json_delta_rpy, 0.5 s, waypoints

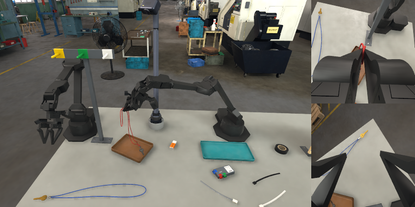R 367 -469 186, 57 1 -82, -44 -84 -32, 66. L 210 -151 252, -5 -63 -78, -100 -2 8, 0. Camera 997 12 747, -86 -1 -50, -1 100 -1

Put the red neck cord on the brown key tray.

{"right": {"position": {"x": 0.2, "y": 0.0, "z": 0.2}}, "left": {"position": {"x": 10.4, "y": 26.5, "z": -149.3}, "rotation": {"roll": 6.8, "pitch": -1.4, "yaw": 2.1}, "grip": 0.00}}
